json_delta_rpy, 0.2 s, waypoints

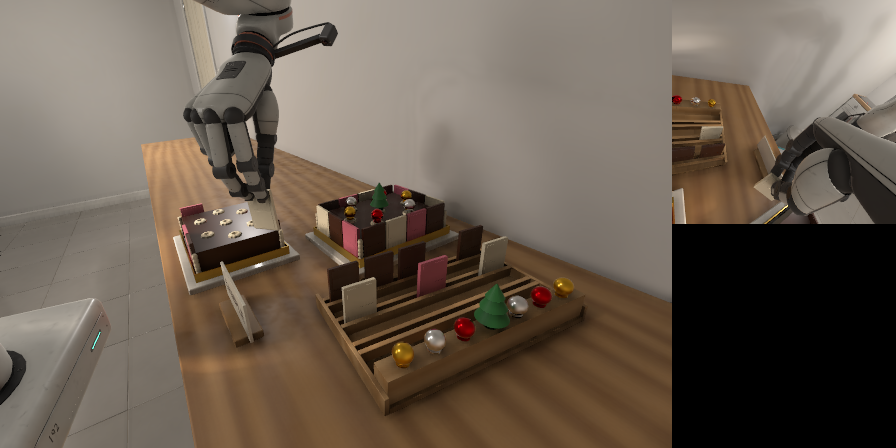R 474 96 975, 1 -1 -100, -65 -76 0, 2, tips 22 54 176, 34 77 178, 9 76 178, -14 59 80, -31 59 73. Camera 438 -406 1121, 27 87 -41, 94 -33 -6

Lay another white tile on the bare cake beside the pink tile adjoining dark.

{"arm": {"position": {"x": -37.8, "y": 40.4, "z": -2.9}, "rotation": {"roll": 0.7, "pitch": 0.9, "yaw": -9.0}, "grip": 0.00, "thumb": {"thumb_x": 0.7, "thumb_y": 9.8, "thumb_z": -3.4}, "index": {"index_x": -0.9, "index_y": -4.0, "index_z": -1.6}, "middle": {"middle_x": 0.1, "middle_y": -4.1, "middle_z": -2.1}, "ring": {"ring_x": -0.4, "ring_y": 1.0, "ring_z": -0.6}, "little": {"little_x": 0.9, "little_y": -0.4, "little_z": 0.6}}}
